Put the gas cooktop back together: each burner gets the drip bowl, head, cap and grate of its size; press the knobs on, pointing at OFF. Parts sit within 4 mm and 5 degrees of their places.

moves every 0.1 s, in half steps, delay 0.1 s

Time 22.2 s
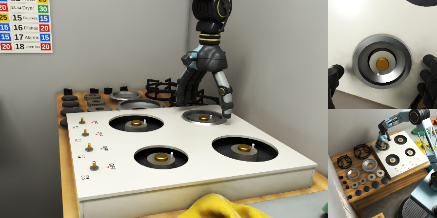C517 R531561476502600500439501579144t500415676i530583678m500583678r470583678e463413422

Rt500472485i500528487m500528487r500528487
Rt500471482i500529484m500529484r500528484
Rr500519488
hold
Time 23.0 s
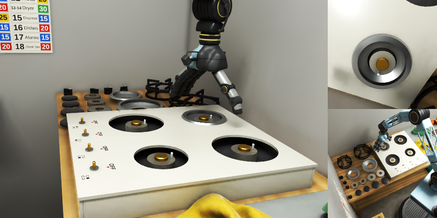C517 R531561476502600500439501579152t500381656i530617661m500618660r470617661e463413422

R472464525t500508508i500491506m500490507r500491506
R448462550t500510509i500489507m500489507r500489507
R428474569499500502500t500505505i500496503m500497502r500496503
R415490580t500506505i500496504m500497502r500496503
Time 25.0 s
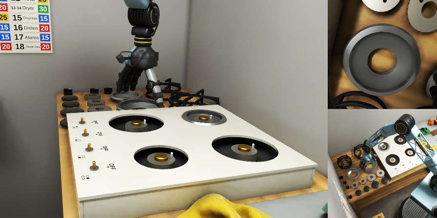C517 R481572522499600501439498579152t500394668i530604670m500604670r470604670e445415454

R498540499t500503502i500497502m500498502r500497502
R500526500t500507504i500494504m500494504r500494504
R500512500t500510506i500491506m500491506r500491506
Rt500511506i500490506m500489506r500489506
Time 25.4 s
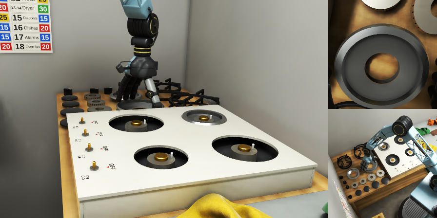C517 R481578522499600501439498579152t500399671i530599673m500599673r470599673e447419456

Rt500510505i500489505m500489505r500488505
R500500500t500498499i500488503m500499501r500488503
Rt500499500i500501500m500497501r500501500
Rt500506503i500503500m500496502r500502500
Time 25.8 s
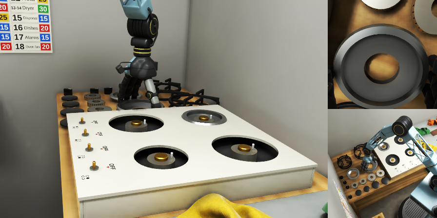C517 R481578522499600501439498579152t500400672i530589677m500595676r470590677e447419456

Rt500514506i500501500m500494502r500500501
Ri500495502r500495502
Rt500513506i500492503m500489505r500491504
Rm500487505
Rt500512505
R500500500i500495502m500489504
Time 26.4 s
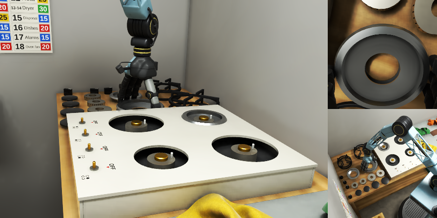C517 R481578522499600501439499579152t500403674i530590678m500595676r470591678e447419456

R501486498
R503468497m500490504r500494502
R511440482
R524422465e488450455
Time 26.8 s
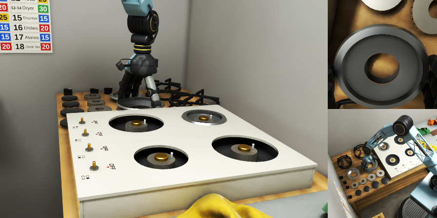C517 R481572521499600501439498579152t500403673i530590678m500595676r470591678e446415453

R543426437
R555442418
R564458408
R565466404
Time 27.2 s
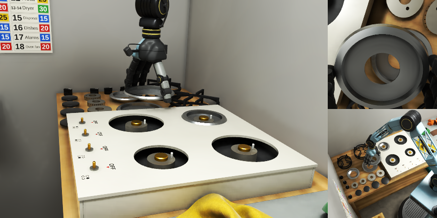C517 R492559506499600502439498579152t500403673i530590678m500595676r470591678e446406440

R566476402
R567482403
R568488401
R568492401
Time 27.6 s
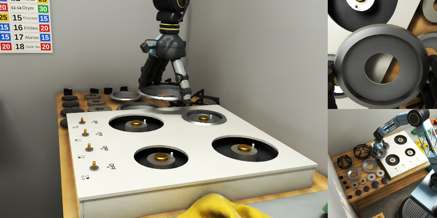C517 R505555487499600502439498579152t500403673i530590678m500595676r470591678e451403426

R566494400
R568496401
R568498401
R568500401
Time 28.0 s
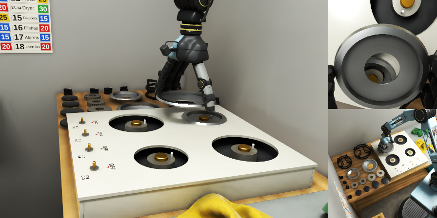C517 R520555466499600502439498579152t500403673i530590678m500595676r470591678e457403414

R566504400i500496502m500489505
R568506401
R568510401
R567510403
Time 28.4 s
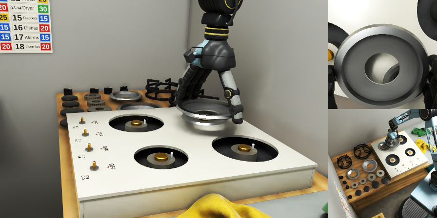C517 R534556446499600502439498579152t500403673i530590678m500595676r470591678e463406402

R566514402
R564518406
R555520418
R541520437
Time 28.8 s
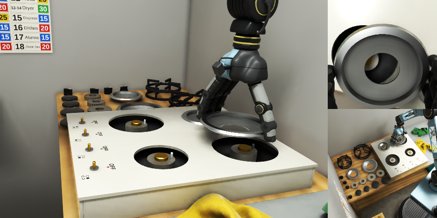C517 R547560427498600502439498579152t500403673i530590678m500595676r470591678e469412392

R522512467
hold
R501498502
hold
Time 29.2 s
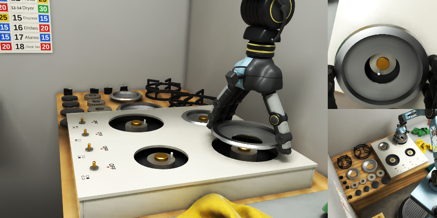C517 R549562423499600502439498579152t500403673i530590678m500595676r470591678e471414390

R500500500
R494512498501500498500
R490524497501500496500
R492528498
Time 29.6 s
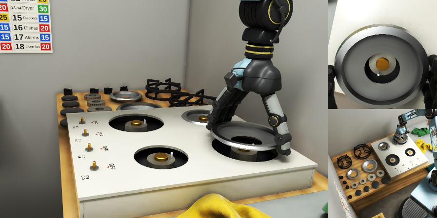C517 R549564423500600502439499579152t500403673i530590678m500595676r470591678e471414390

R498522499t500510504i500497501m500491503r500496501
R500512500t500503501i500499500m500497501r500499500
R500504500502500501500t500499500i500501500m500501500r500501500
Ri500501500m500501500r500501500
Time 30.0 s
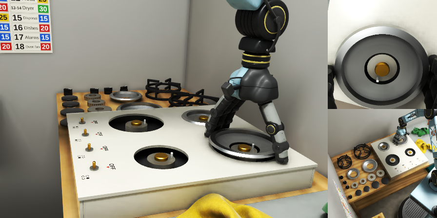C517 R548567423500600502439498579152t500402673i530591678m500595676r470592677e472416390

Rt500499499i500501499m500501499
Rt500499499i500501499m500501499r500501499
Rt500497498i500504498m500504498r500503498
Rt500494496i500508495m500506496r500507495
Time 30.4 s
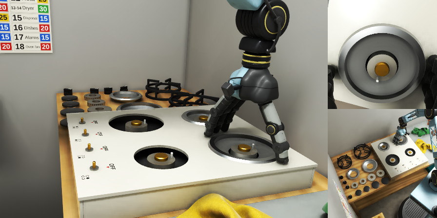C517 R548567423500600503439498579152t500401672i530592677m500597675r470593677e472416389

Ri500508495m500506496r500508495
Rt500497498i500506496m500503497
Rm500501499
hold
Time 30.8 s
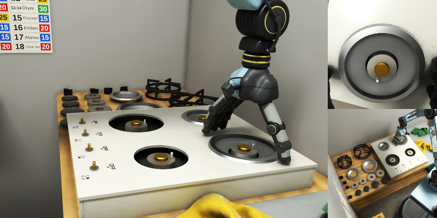C517 R548567423500600503439498579152t500397669i530601672m500602672r470600672e472416389

R500498500
R500492500
R500484500m500499500
R498474499
R498470499
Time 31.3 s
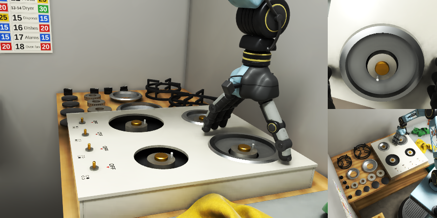C517 R548565423500600503439498579152t500396669i530601672m500601672r470600672e471414389

R500478500
hold
hold
hold
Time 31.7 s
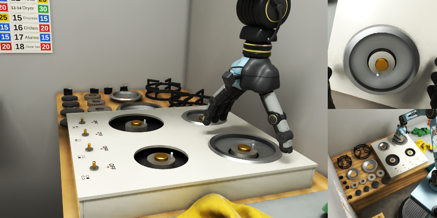C517 R548562423500600503439498579152t500396669i530601672m500601672r470600672e470413389

R485492523t500498498i500503498m500503498r500503498
R468484547t500497498e481478536
R449482575r500503498e473472551
R439488591498500499500e473474557
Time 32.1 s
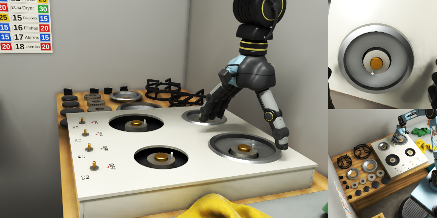C517 R544560429500600503439498579152t500395668i530603670m500603670r470603670e466409394

R434496598e475480557
R434498600e477482560
R432500599e477486558
R434500600e477490558
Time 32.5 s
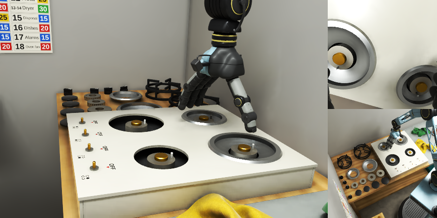C517 R531559448501600502439499579152t500394667i530604670m500604670r470604670e461405406

R434502600499500502500e477494560
R434502600e477496560
R432502599e477498560
R434504600e477500560
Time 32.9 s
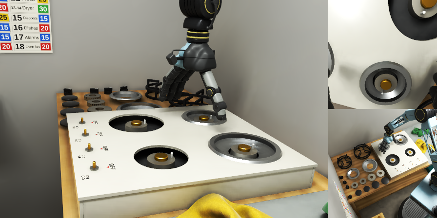C517 R517559469500600502439499579152t500394667i530604670m500604670r470604670e456404419

R434504600e478502560
R434508600499498502500e478506562
R434508600
R434508600
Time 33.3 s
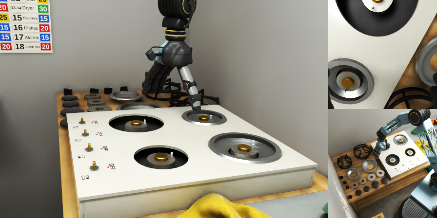C517 R503560489500600501439499579152t500394667i530604670m500604670r470604670e451405432

R434508598
R433512597
R434516598
R438520594
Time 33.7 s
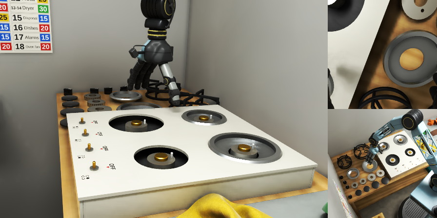C517 R490563509499600501439499579152t500394667i530604670m500604670r470604670e445408445

R452530572
R469538543
R487528517
R496510505502500501500
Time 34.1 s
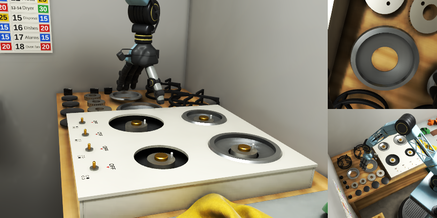C517 R481569522499600501439499579152t500394667i530604670m500604670r470604670e444413454

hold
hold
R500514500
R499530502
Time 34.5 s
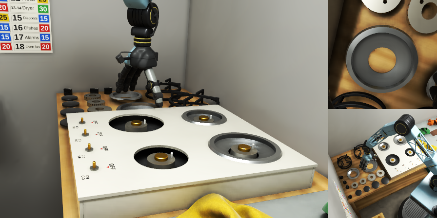C517 R481570522499600501439498579152t500394667i530604670m500604670r470604670e444414454

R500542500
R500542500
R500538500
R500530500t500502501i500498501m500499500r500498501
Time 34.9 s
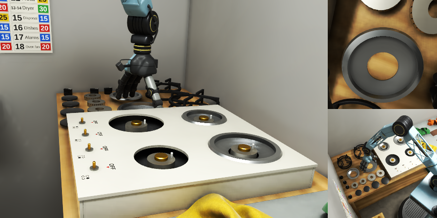C517 R481578523499600501439498579152t500394667i530604670m500604670r470604670e446419457

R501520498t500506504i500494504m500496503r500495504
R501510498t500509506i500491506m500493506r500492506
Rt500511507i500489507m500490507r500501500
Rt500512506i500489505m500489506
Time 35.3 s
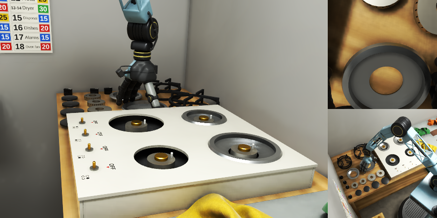C517 R481581523499600502438498579152t500400671i530597674m500599673r470602672e447421458

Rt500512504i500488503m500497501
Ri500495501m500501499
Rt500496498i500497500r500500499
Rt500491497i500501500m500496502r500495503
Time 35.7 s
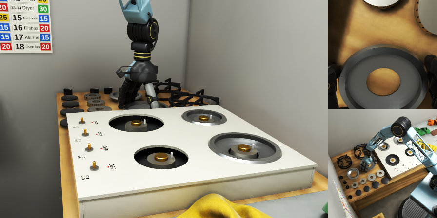C517 R481581522499600502439498579152t500411676i530586679m500596675r470604670e447421458

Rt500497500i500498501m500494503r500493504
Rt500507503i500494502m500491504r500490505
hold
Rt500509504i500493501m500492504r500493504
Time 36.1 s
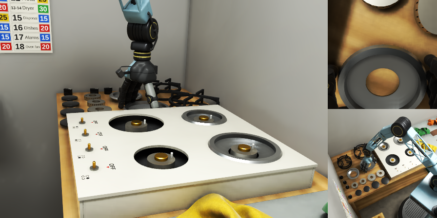C517 R481581523499600502439498579152t500408676i530582680m500591678r470597674e447421458

R500498500t500508503m500492503r500493503
R500486500i500497500r500493503
R500468500t500510504i500497500m500491502r500492504
R500438500
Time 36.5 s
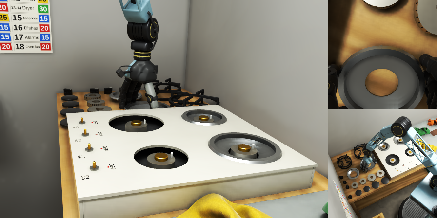C517 R481580522499600501439498579152t500411677i530576680m500587679r470594676e446419457

R500416492t500508503i500498499m500494501r500494503
R498418462t500506502i500502500m500496500r500495502
R498432427
R500460419t500492496i500509498m500504498r500500499
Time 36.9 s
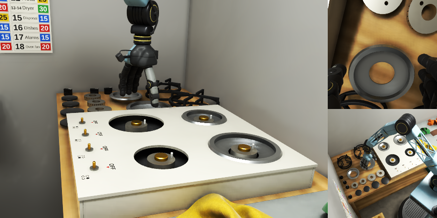C517 R480564518500600502438498579136t500420681i530575680m500579680r470586679e442407447

R501482452t500493495r500499498
Rm500504498r500499499
Rt500498499i500501500m500501500r500501500
Rt500500499i500501500m500501499r500499500
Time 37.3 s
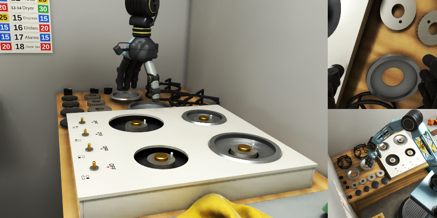C517 R481561510499600502438498579145t500414677i530582678m500583679r470585678e442404443

R501500498
R504502507500506500500t500497499i500504499m500504499r500501499
R512504531500524500500t500493500i500507500m500507500r500506500
R522510554500546500500t500490498i500510498m500510498r500510498
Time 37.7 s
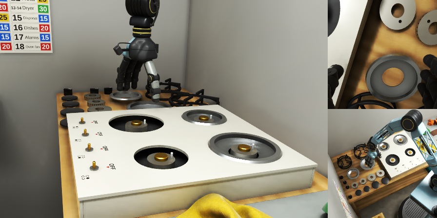C517 R481561511499600502441498581150t500413676i530585678m500586678r470585678e442405445

R530524571500566500500t500490496i500510496m500510496r500510496
R530536571500572500500t500490494i500510494m500510494r500510494
R527546560500560500500t500488493i500511493m500511493r500511493
R518546545500542500500
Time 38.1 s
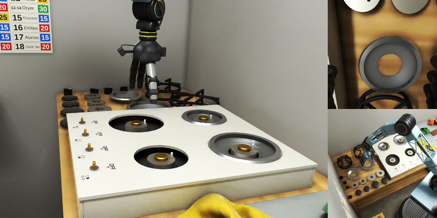C517 R487566524500600501482499598152t500401672i530598673m500598673r470598674e441415458

R510530524
R504510507502506499500
hold
hold
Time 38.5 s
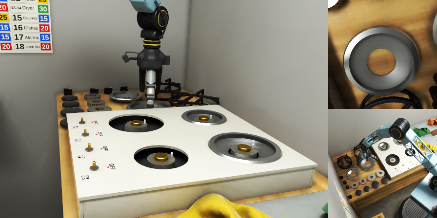C517 R489571528500600502496498600152t500393667i530604670m500604669r470604670e441419462

R501520498
R503538497
R503548497
R502542501t500505503i500499501m500499501r500498501
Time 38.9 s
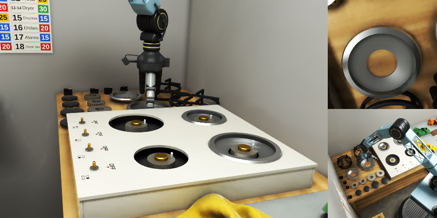C517 R489576528500600502495498600152t500393667i530604670m500604669r470604670e443422463

R498528499t500509506i500495504m500495504r500494504
R500512500t500511507i500492506m500492506r500491506
R500502500t500512506i500489506m500490506r500489506
Rt500513504i500489505m500489506r500489505
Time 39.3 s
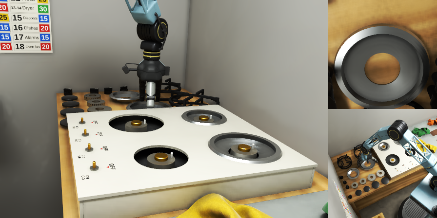C517 R489581528500600502495498600152t500401673i530599674m500599674r470598674e444425464

Rt500501500i500489503m500498501r500489503
Rt500498499i500501499m500497501r500502499
Rt500505503i500501500m500495502r500502500
Rt500512505i500500501m500494502r500501500
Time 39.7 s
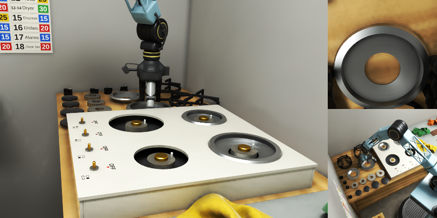C517 R489581528500600502495498600152t500402672i530592676m500597675r470592676e444425464

Rt500513506i500495503r500496502
Rt500512506i500494503m500492504r500495503
Rt500511505m500490504r500495502
hold
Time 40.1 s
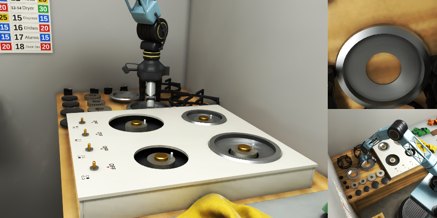C517 R489581528500600502495498600152t500405674i530593677m500598674r470593677e444425465

Rm500490504
R499498498
R495496496
R488494497
R483494495
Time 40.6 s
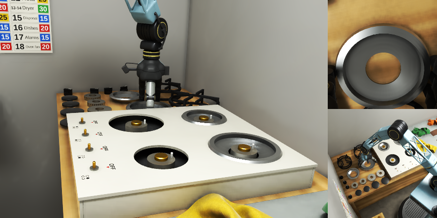C517 R488581528500600502495498600152t500404674i530593677m500597674r470592677e444424464

R477492493
R477488493
R485478496
R495464496
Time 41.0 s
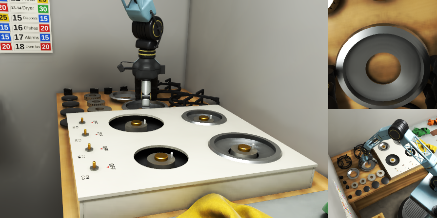C517 R484579527500600502495498600152t500404674i530593677m500597674r470592677e441420463

R499438489
R498422472
R497426439
R497444410
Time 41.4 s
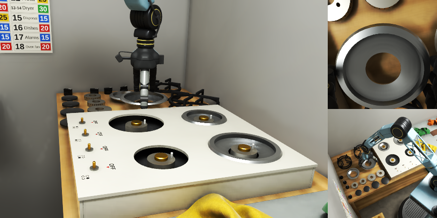C517 R483567523500600502495498600152t500404674i530593677m500597674r470592677e437410456

R496464391
R493474386
R494486382
R494492382
